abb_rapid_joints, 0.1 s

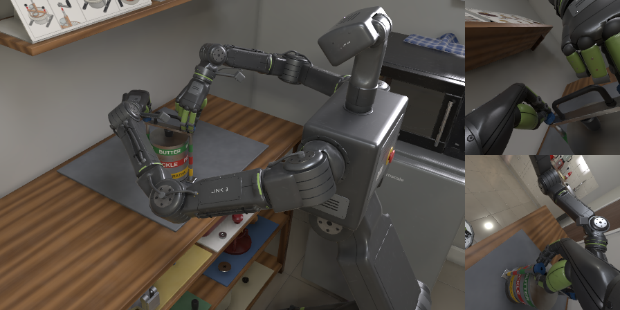R joints 83 27 -69 87 99 -73 -44, 505 -18 217, 17 1 -98, -14 99 -1, 19, tips 15 31 123, 24 64 125, 6 65 125, -10 40 63, -21 39 57. L joints 64 21 -45 67 94 -47 -42, 655 14 225, 28 -51 -81, -40 71 -58, 0, tips 15 -48 122, 25 -50 126, 6 -51 126, -10 -41 62, -21 -40 56. Torso joints 444. Base. Camera -190 975 933, 40 -73 -56, -86 -51 5
T_ROB_R: MoveAbsJ [82.8,27.3,-69.4,87.1,99.3,-73.1,-43.7], vmax, fine, tool0;
T_ROB_R: g_MoveTo 18.6;
T_ROB_R: Set_thumb [15.2,30.8,123.5];
T_ROB_R: Set_index [23.7,63.6,124.7];
T_ROB_R: Set_middle [6.2,65.2,125.4];
T_ROB_R: Set_ring [-9.9,40.0,63.3];
T_ROB_R: Set_little [-21.1,38.9,57.2];
T_ROB_L: MoveAbsJ [64.0,21.2,-45.2,67.2,94.3,-47.3,-41.8], vmax, fine, tool0;
T_ROB_L: g_MoveTo 0.0;
T_ROB_L: Set_thumb [15.1,-47.5,122.1];
T_ROB_L: Set_index [25.1,-50.3,125.8];
T_ROB_L: Set_middle [5.8,-51.2,125.9];
T_ROB_L: Set_ring [-9.7,-41.4,62.1];
T_ROB_L: Set_little [-21.1,-39.9,56.2];
Set_torso [443.6];
Set_base [0.0,0.0,0.0];

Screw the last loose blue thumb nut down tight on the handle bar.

T_ROB_R: MoveAbsJ [84.4,30.4,-72.7,97.0,85.0,-66.5,-13.5], vmax, fine, tool0;
T_ROB_R: g_MoveTo 3.6;
T_ROB_R: Set_thumb [16.8,44.4,119.1];
T_ROB_R: Set_index [22.6,56.9,122.5];
T_ROB_R: Set_middle [5.9,55.8,121.6];
T_ROB_R: Set_ring [-9.9,40.1,61.3];
T_ROB_R: Set_little [-20.2,39.3,55.1];
T_ROB_L: MoveAbsJ [63.8,21.0,-45.4,66.7,94.2,-47.5,-42.0], vmax, fine, tool0;
T_ROB_L: Set_thumb [15.7,-48.1,122.0];
T_ROB_L: Set_index [23.0,-45.0,124.2];
T_ROB_L: Set_middle [6.3,-45.1,123.6];
T_ROB_L: Set_ring [-9.8,-41.4,61.3];
T_ROB_L: Set_little [-21.5,-39.9,55.6];
